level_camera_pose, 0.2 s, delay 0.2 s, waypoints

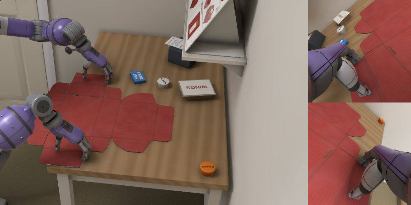R -235 1092 1083, -10 99 0, 99 10 -10, 80, tips 15 0 124, 21 95 125, 4 94 125, -12 95 122. L -195 1091 1507, -10 100 1, -99 -10 10, 80, tips 15 0 124, 21 -94 125, 4 -95 125, -12 -95 122. Base. Camera 1892, 3 63 78, 100 -4 0
R441773521490599500599510490080t500500500i500500500m500500500r500500500 L451773627490600501401490510080t500500500i500500500m500500500r500500500 B500500500

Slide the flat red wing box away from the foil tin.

R441772521490599500599510491079i500499501r500501500 L451772627490599501401490510080i500501500m500502500r500501500
